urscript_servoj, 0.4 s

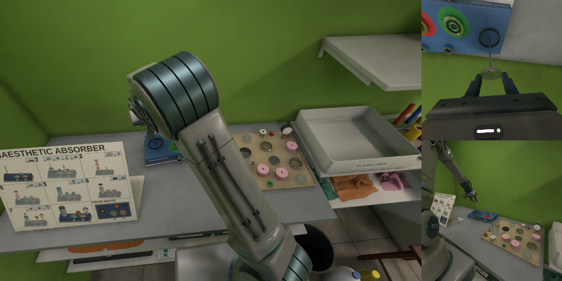R joints -44 32 -17 99 -4 15 21, 633 303 193, 58 15 -80, -26 97 0, 45. Torso joints 592. Base. Camera 2 139 723, 67 -10 -73, -15 -99 0
servoj([-0.7662, 0.5561, -0.2986, 1.7327, -0.0772, 0.2578, 0.3680])
rq_move(150)
set_torso([0.592])
set_base([0.000, 0.000, 0.0000])

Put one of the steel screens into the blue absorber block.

servoj([-0.7191, 0.6085, -0.2498, 1.7066, -0.0613, 0.2762, 0.3384])
rq_move(161)
set_base([0.000, 0.000, 0.0002])
